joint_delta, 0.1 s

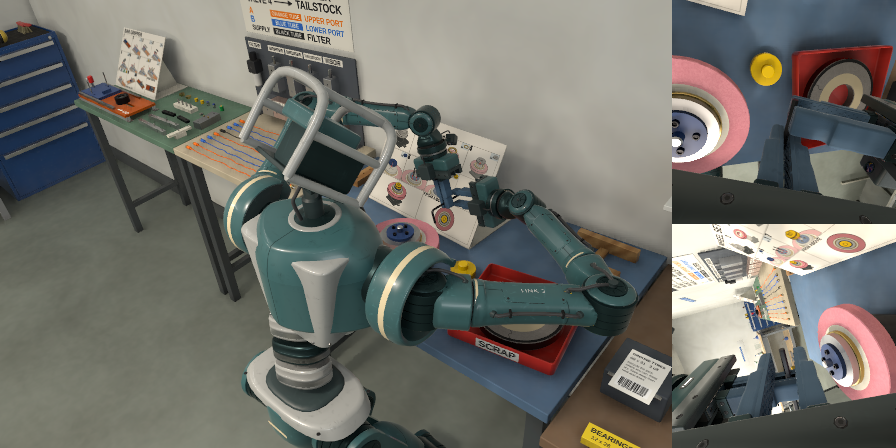R joints 80 53 -83 112 133 -30 -142, 456 -23 237, 14 94 -30, -4 -30 -95, 20. L joints 113 23 -100 96 120 -71 62, 428 -10 233, -5 -32 -95, -12 -94 32, 4. Torso joints 369. Base. Camera -505 -693 1007, 53 63 -57, 70 -70 -13

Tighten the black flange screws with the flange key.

R520563503531491471546500 L500501500501500500500497 B500500500
